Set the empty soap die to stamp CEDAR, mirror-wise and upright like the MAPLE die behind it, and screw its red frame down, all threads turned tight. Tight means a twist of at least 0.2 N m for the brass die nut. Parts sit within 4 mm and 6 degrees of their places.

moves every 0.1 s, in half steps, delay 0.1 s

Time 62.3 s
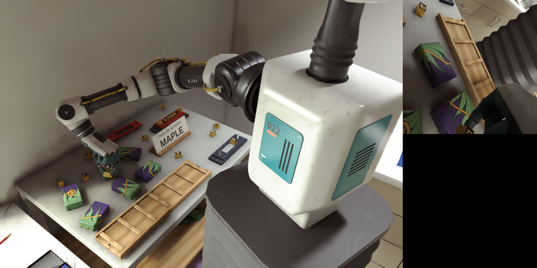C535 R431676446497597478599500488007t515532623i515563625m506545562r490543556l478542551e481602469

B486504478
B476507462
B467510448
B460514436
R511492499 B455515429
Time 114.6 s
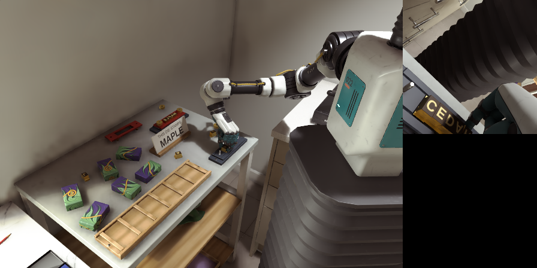C535 R531687496486597480580499440009t517530624i516562626m506545563r490543556l478542551e593628517

Rt499492500i500509499m500501503r500499502l500499501
Rm500499506r500498506l501498505
Rt499497500i500503500m500500506r500498504l501499504
R501494498t499500500i499500500m500500506r500498506l501499506
R501476498m500499505r500499505
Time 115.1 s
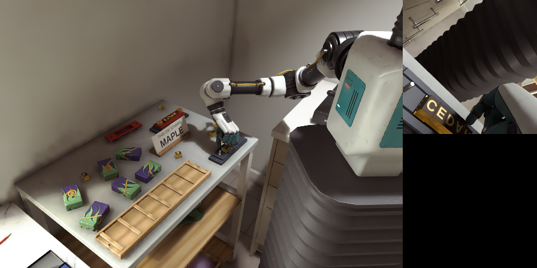C535 R531687496486597480580499440021t516522624i516572625m506544569r490541560l478540554e593629517

R501458498l500499504
R500446497r500500502l500500502
R500448497m500500501r500500501
R500466497
hold
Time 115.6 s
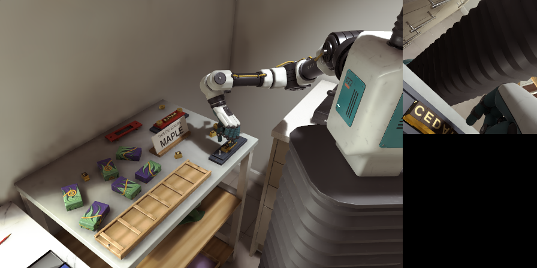C535 R531679496486597481580500440020t515522624i515571625m506543574r490540566l478539559e593621522

hold
hold
R500496497t500499500i500502501m500500501
Rt499491502i501510502m499501514
Rt499479502i502522502m498513534
Rt500471499i504526499m497540546
